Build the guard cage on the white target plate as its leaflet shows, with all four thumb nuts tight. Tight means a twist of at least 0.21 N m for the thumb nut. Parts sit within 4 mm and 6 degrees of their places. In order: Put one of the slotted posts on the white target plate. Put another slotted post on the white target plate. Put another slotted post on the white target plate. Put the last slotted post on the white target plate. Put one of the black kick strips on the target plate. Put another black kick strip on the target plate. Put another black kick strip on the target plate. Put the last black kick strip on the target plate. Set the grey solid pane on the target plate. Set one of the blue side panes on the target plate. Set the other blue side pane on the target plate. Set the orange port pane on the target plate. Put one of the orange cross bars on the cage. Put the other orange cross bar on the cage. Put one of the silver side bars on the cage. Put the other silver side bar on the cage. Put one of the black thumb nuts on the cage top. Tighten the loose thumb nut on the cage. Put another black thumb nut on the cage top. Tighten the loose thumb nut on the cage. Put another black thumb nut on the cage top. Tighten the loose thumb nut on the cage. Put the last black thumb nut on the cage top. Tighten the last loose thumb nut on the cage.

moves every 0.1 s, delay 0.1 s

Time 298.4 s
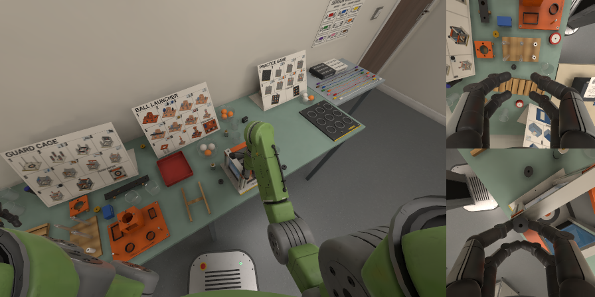C554 R530668335500600500512500599020t519482646i518519647m482506643r482494643e546629264 L344640270500600500551500414031t518523646i518477647m482477647r482523646e414603249

R500499494500533500500e500506498 Le499499500
hold
hold
R502499499500500500500
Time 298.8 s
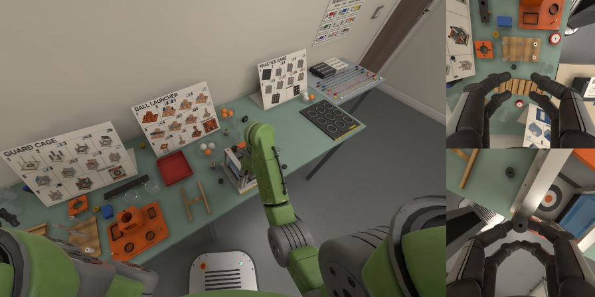C554 R529667334500600500550500586020t519482647i518518647m482506643r482494643e546630263 L344638270500600500551500414031t518523646i518477647m482477647r482523646e414602249

Rt500510496i500486495m500496498r500504498
R502500500500498500500t500503499i500495499m500499500r500501500
R502500501500495500500t500499500i500501500m500501500r500499500
R502499502500486500500t500499500m500501500r500499500
R502500503501475500500t500499500i500502500m500502500r500498500
